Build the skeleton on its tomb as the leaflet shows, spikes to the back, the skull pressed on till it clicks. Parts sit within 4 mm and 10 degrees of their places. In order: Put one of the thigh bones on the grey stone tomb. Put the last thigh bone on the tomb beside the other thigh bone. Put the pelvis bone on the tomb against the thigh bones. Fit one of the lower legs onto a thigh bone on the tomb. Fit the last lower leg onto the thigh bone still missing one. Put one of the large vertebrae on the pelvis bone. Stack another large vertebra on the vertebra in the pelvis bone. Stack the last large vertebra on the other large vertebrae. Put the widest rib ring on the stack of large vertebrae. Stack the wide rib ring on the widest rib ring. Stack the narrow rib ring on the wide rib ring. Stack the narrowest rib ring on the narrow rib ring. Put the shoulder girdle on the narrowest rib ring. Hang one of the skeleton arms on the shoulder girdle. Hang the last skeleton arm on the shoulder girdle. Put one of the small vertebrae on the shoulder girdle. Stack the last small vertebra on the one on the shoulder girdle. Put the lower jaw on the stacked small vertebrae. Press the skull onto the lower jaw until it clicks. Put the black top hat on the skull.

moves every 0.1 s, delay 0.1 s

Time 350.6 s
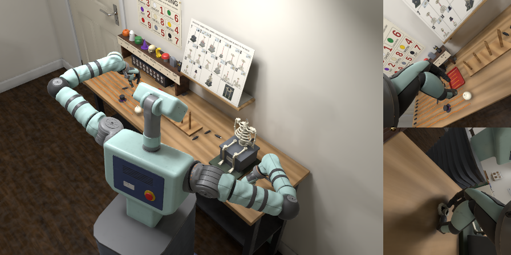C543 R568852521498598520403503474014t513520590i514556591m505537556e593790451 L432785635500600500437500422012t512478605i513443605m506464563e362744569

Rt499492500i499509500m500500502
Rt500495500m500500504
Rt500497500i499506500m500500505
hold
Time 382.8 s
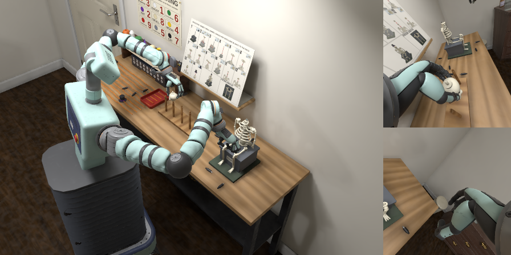C543 R545785518500600500579500439027t513511591i513566592m505537562e495750464 L482802631491594468404501529038t512488605i519438605m504437605e398749683

B501438523
Lt502459485 B501435525
B501433525
B502432525
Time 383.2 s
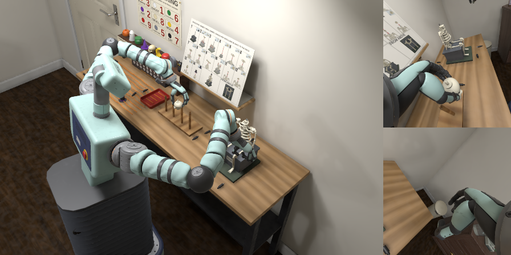C543 R560785506500600500584500445027t513511591i513566592m505537562e514750449 L489802614493594467402501522038t511488605i519438605m504437605e402749659

B502432525
B501433525
B501435525
B502438523
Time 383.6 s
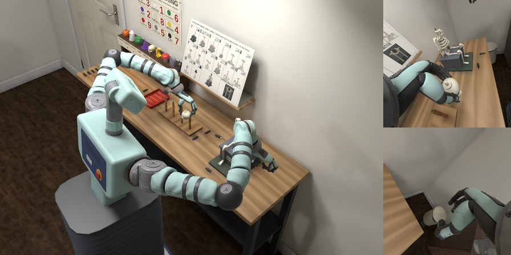C543 R579786493500600500588500452027t513511591i513566592m505537562e537750432 L499802594496594467401500514038t509488604i519439605m504437605e409749634

Lt506459485 B501442521
B501447520
B501453518
B501460515
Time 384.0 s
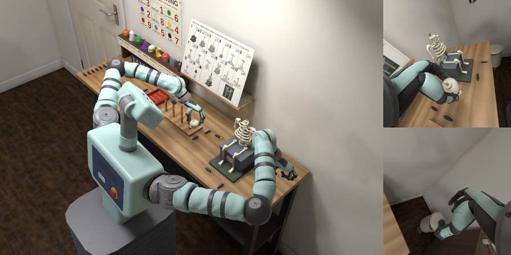C543 R595786483500600500591500458027t513511591i513566592m505537562e557750420 L509802579498594467400500507038t510488604i519439605m504437605e416749612

B500468512
B500475509
B500483506
B500492503
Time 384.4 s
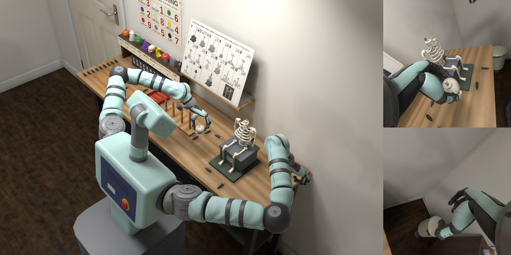C543 R605786478500600500592500461027t513511591i513566592m505537562e570750413 L515802570499594467400500503038t510488604i519439605m504437605e420749600

hold
hold
hold
Lt506459485i498522493m501523491
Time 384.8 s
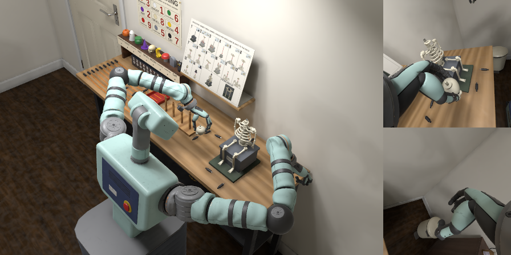C543 R606785477500600500592500462027t513511591i513566592m505537562e571750412 L516802570499594466400500503038t510488604i519439605m504437605e421749598

hold
hold
hold
hold
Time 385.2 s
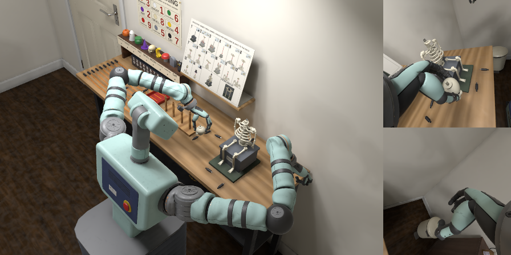C543 R606785477500600500592500462027t513511591i513566592m505537562e571750412 L516802569499594467400500503038t511488604i520439605m506437605e421749598

L507493501500497500500
L518487501500493500500t507459484
L527483502500488500500
L532480503501484500500
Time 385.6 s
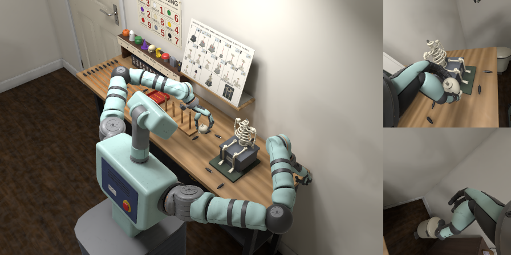C543 R606785477500600500592500462027t513511591i513566592m505537562e571750412 L521799570502594466400500495038t512489605i520439605m506437605e427746597

L534477503501483499500
L534477503501482499500
L533478503501482499500
L532478502501482499500
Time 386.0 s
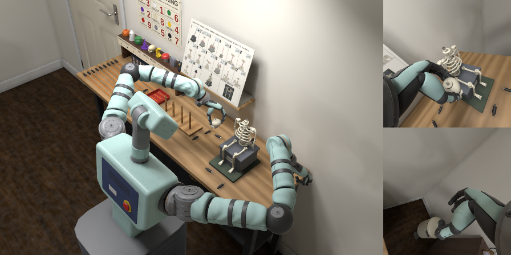C543 R606785477500600500592500462027t513511591i513566592m505537562e571750412 L535791572509594468404500473038t513489604i520439605m506437605e436740594

L532478503501482500500
L533478503501482500500
L534478503501482499500e534484477
L533479503501484499500
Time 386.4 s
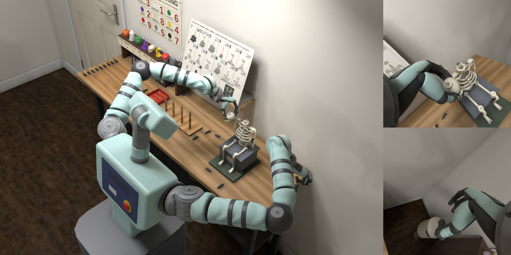C543 R606785477500600500592500462027t513511591i513566592m505537562e571750412 L553781573518595473417500445038t513489604i520439605m506437605e454730584

L526482502501488500500
L518486501501491499500
L509492501501495499500
hold
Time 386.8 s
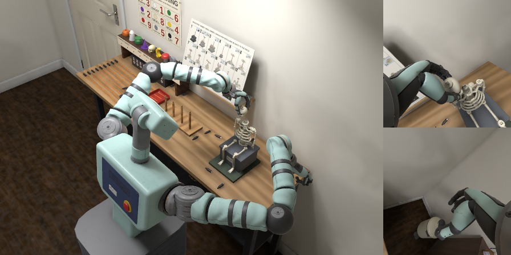C543 R606786477500600500592500462027t513511591i513566592m505537562e571750412 L563774574522595476426500432038t513489604i520439605m506437605e462728578

hold
hold
hold
hold
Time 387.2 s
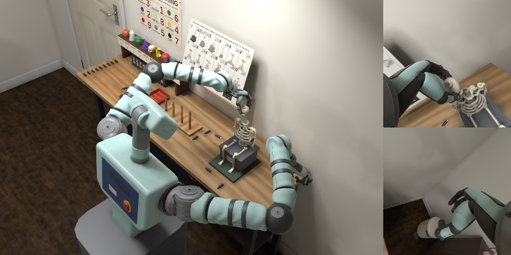C543 R606785477500600500592500462027t513511591i513566592m505537562e571750412 L564774574522595477427501431038t513489604i520439605m506437605e463728578

hold
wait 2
L503499495
L509499490501500500500
L509501489
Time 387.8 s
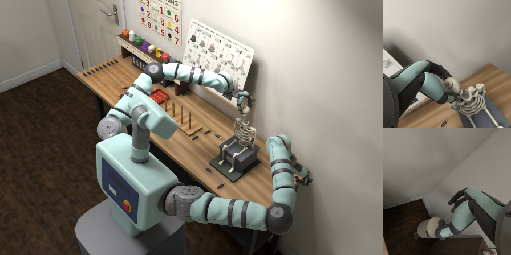C543 R606785477500600500592500462027t513511591i513566592m505537562e571750412 L566774573522595477427501431038t513489604i520439605m506437605e464728577

L506503492
L501504496
L498504500
L498503501
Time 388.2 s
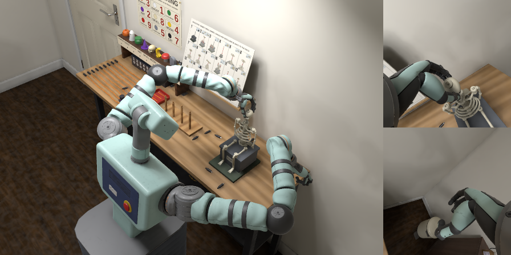C543 R606786477500600500592500462027t513511591i513566592m505537562e571750412 L569776570522595478427501431038t513489604i520439605m506437605e467729575

L498503500
L498503499
L499502499
hold
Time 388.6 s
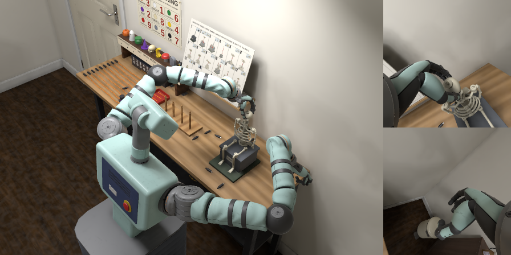C543 R606786477500600500592500462027t513511591i513566592m505537562e571750412 L569778570522595478427501431038t513489604i520439605m506437605e467730575

hold
hold
hold
L498501500
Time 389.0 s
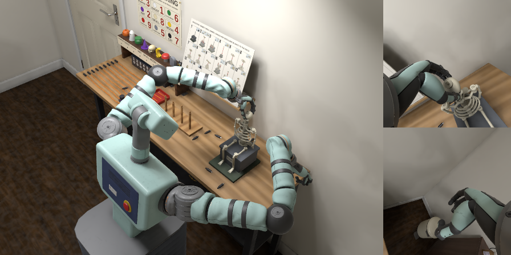C543 R606785477500600500592500462027t513511591i513566592m505537562e571750412 L569778570522595478427501431038t514489604i520439605m506437605e467730575

L498503500
L498503500
L498504500
L498506500
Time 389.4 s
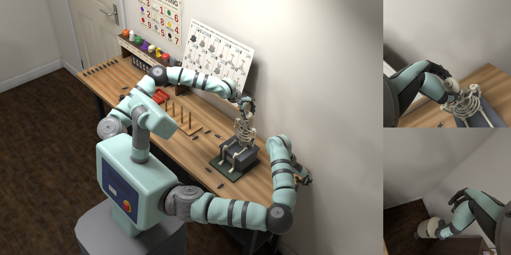C543 R606785477500600500592500462027t513511591i513566592m505537562e571750412 L569779570522595478427501431038t514489604i520439605m506437605e467731575

L498508500
Lt502459485
hold
hold
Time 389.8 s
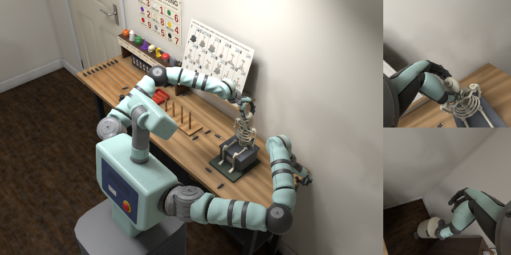C543 R606786477500600500592500462027t513511591i513566592m505537562e571750412 L568780570523595478427502432039t515489604i520438605m506437605e467731575

L498503499
L498501499
L498498499
L498496499
L498496499
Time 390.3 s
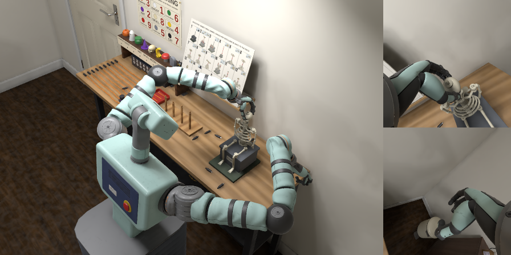C543 R606786477500600500592500462027t513511591i513566592m505537562e571750412 L568779570522595478427501431038t515489604i520438605m506437605e467731575

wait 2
Lt501477496i499511498m499512497
Lt501500500i500501500m500501500
Lt500501500i500499500m500499500
Lt500501500i500498500m501499500
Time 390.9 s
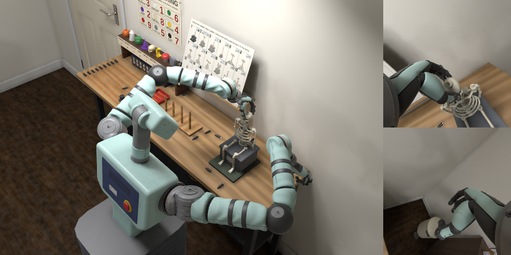C543 R606785477500600500592500462027t513511591i513566592m505537562e571750412 L569779570522595478427501431040t514490605i520438606m505437606e467730575

Lt500501500i500498500m501498500
Lt500502500i500498500m501498500
Lt500506499i500493499m500492499
Lt499506500i500491500m499489499
